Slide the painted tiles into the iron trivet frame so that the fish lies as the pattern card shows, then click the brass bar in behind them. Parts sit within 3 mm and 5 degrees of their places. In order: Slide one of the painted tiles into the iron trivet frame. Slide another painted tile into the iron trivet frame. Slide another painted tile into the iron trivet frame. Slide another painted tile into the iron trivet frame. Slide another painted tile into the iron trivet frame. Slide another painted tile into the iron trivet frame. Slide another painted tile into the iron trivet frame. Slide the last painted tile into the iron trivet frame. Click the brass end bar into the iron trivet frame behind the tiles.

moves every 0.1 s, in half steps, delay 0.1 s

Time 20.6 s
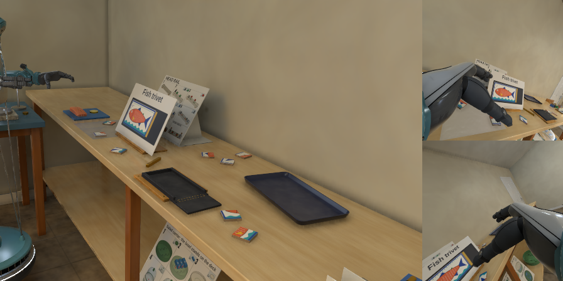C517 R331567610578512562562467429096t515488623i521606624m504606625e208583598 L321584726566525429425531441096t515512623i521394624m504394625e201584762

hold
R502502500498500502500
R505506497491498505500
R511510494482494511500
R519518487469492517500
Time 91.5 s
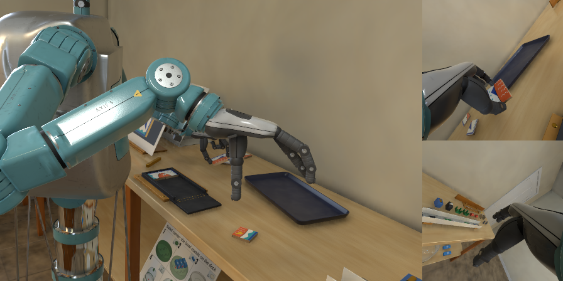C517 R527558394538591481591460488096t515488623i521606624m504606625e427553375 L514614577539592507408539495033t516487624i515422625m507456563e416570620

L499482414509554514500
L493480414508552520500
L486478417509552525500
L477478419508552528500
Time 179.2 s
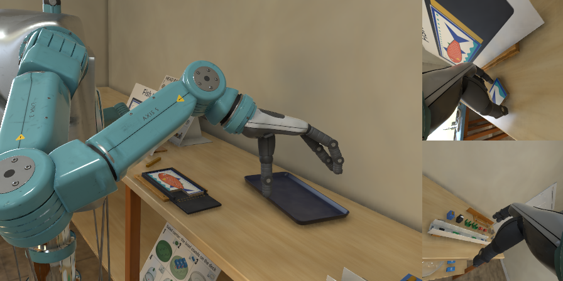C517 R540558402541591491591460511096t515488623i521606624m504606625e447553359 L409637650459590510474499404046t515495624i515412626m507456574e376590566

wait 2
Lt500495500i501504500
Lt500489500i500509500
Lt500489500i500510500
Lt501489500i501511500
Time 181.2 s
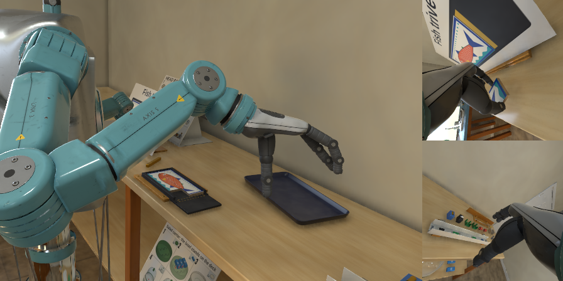C517 R540558402541591491591460511096t515488623i521606624m504606625e447553359 L409626650459591511473499404032t515485624i514421625m507456564e375589567

Lm500499499
L507492490499504497500e488498501
L518480473498512495500
L529476450498522486500
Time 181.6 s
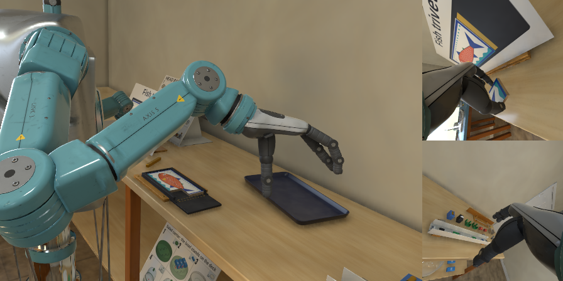C517 R540558402541591491591460511096t515488623i521606624m504606625e447553359 L410625649460591511471499404032t515485624i514421625m507455563e374589568

L543482427500532478500
L548490417505538471500
L549494415509542469500
L548496417509544469500
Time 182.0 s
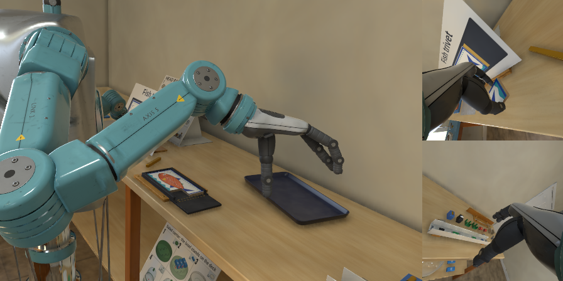C517 R540558402541591491591460511096t515488623i521606624m504606625e447553359 L420622634480596521450508414032t515485624i514421625m507455563e366590558

L548500417511546470500e427472453
L550502418510548471500
L551502416510550476500
L554500413508554484500
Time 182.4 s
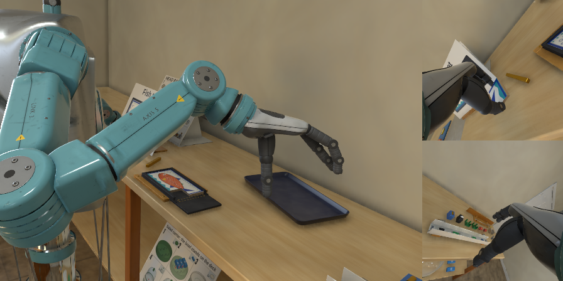C517 R540558402541591491591460511096t515488623i521606624m504606625e447553359 L430621619505595529430525433032t515485624i514421625m507455563e352586547

L559502409506556492500
L562502408504558497500
L563502409504558502500
L562502410504558504500
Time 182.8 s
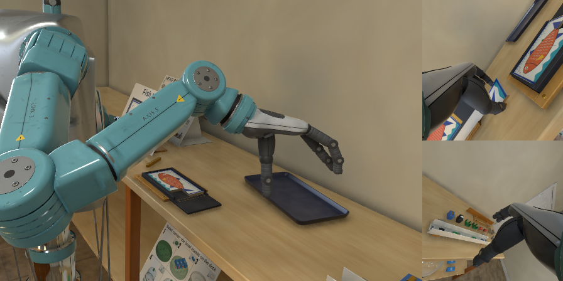C517 R540558402541591491591460511096t515488623i521606624m504606625e447553359 L445621598525593527410533471032t515485624i514421625m507455563e344579552

L562500410504558504500
L562500408504558504500
L564500407504560504500
L565502405505558507500
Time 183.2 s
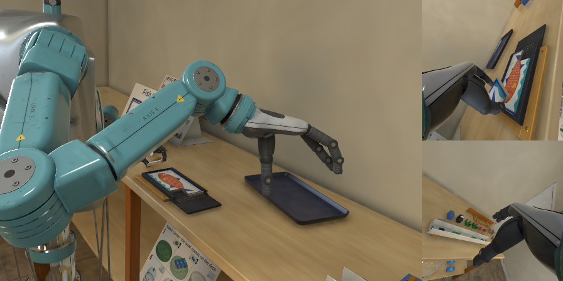C517 R540558402541591491591460511096t515488623i521606624m504606625e447553359 L457621581531593520405530507032t515485624i514421625m507455563e348576570

L567502406510558512500
L569502402515556514500
L569502402521552512500e622532520
L569502402524548510500e622542489
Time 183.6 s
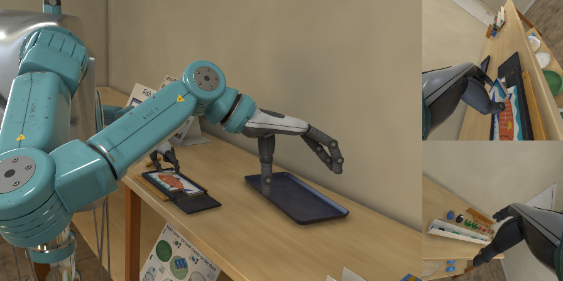C517 R540558402541591491591460511096t515488623i521606624m504606625e447553359 L473622557531594515416519551032t515485624i514421625m507455563e367577585

L567502401525544508500
L560504411524536505500
L551508425520528501500
L537512443513522500500
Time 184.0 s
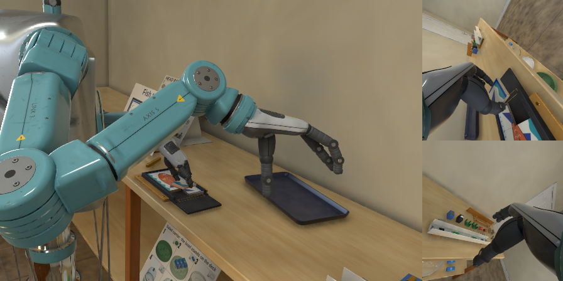C517 R540558402541591491591460511096t515488623i521606624m504606625e447553359 L485622540531593522433505574032t515485624i514421625m507455563e392585580

L522518464509516500500
L512516481505508498500
L506508492
hold
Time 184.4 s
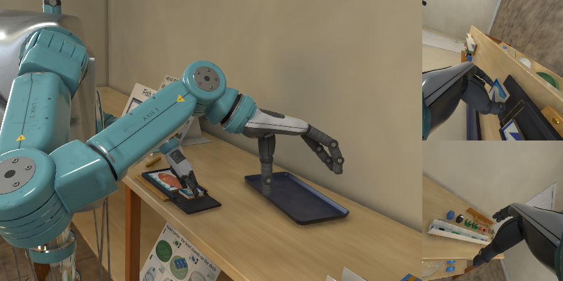C517 R540558402541591491591460511096t515488623i521606624m504606625e447553359 L491626531534590525442499582032t515485624i514421625m507455563e401587575

hold
L500502500
hold
hold
hold
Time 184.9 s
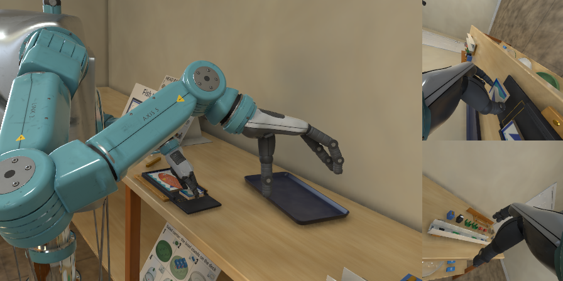C517 R540558402541591491591460511096t515488623i521606624m504606625e447553359 L491626531534590525442499581033t515485624i514421625m507455563e401588575

L498518504
L497536505
L496542507
L496534507t499486498i502514498
